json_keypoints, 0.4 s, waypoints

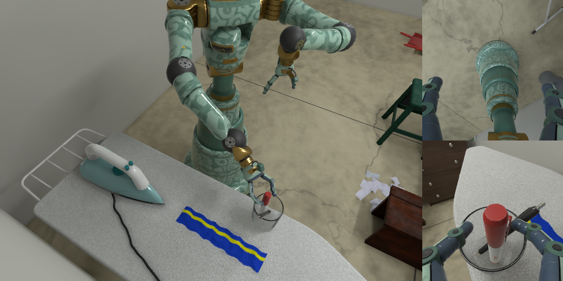R 667 -80 1002, 84 30 -46, 35 -93 4, 34, tips 0 -23 96, 0 22 96. L 356 73 1080, 0 0 -100, 0 -100 0, 83, tips 0 50 96, 0 -49 97. Camera 950 -310 1653, -61 16 -78, 25 97 1
{"right": {"points": [566.4, -115.3, 1057.9, 657.2, -54.6, 1001.5, 676.2, -104.8, 1003.5], "thumb": [0.0, -22.5, 96.0], "index": [0.0, 22.1, 96.3]}, "left": {"points": [356.4, 73.2, 1199.5, 356.3, 21.7, 1079.5, 356.1, 124.9, 1079.6], "thumb": [0.0, 49.7, 96.4], "index": [0.0, -49.3, 96.7]}}

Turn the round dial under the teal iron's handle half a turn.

{"right": {"points": [534.5, -129.7, 1102.7, 629.7, -79.2, 1046.2, 642.4, -117.7, 1047.8], "thumb": [0.0, -19.3, 96.0], "index": [0.0, 16.8, 96.3]}, "left": {"points": [356.2, 73.1, 1199.6, 356.1, 21.7, 1079.5, 356.0, 124.9, 1079.6]}}
